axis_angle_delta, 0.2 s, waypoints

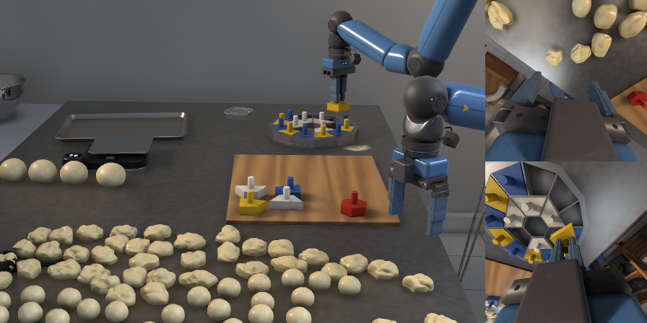R 167 -655 112, 0 1 -100, -99 -14 0, 14. L 591 178 122, 0 0 -100, 0 -100 0, 94. Base. Camera 1429 1078 644, -45 -83 -33, -88 47 0

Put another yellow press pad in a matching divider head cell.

right position: -1.5 -2.8 -0.5; rotation: -0.24 0.00 -0.97 2.1; gripper: 0.7
left position: 0.0 0.0 0.0
base: 0.0 0.0 0.0
